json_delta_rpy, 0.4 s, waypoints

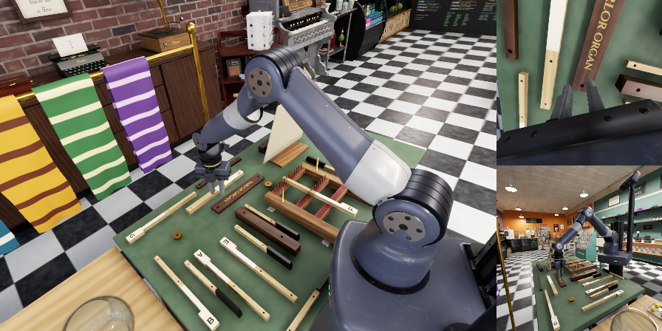R 580 -193 72, -1 0 -100, -99 -12 1, 24. Base. Camera 224 410 712, 28 -74 -61, -95 -31 -6

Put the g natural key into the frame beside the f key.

{"arm": {"position": {"x": 134.2, "y": 51.9, "z": -25.6}, "rotation": {"roll": -0.2, "pitch": -0.2, "yaw": -27.8}}, "base": {"forward": -0.1, "left": 0.0, "turn_left": 0.0}}
